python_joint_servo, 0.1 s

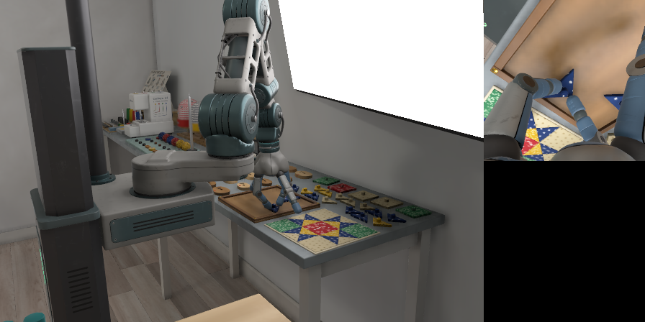R joints 30 -68 20 143 3 14 37, 415 61 32, 7 -1 -100, 100 0 7, 18, tips 0 -18 158, 122 0 140, 0 18 158, -122 0 140. Torso joints 569. Base. Camera -245 -963 465, 46 85 -24, 87 -48 -3
arm.servo_j([0.520, -1.183, 0.342, 2.500, 0.051, 0.246, 0.650])
arm.gripper.move(0.018)
arm.move_thumb(0.000, -0.018, 0.158)
arm.move_index(0.122, 0.000, 0.140)
arm.move_middle(0.000, 0.018, 0.158)
arm.move_ring(-0.122, 0.000, 0.140)
torso.move(0.569)
base.move(0.000, 0.000, 0.000)

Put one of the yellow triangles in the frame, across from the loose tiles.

arm.servo_j([0.520, -1.183, 0.336, 2.501, 0.051, 0.252, 0.650])
arm.move_thumb(0.000, -0.019, 0.158)
arm.move_index(0.124, 0.000, 0.138)
arm.move_middle(0.000, 0.019, 0.158)
arm.move_ring(-0.123, 0.000, 0.139)
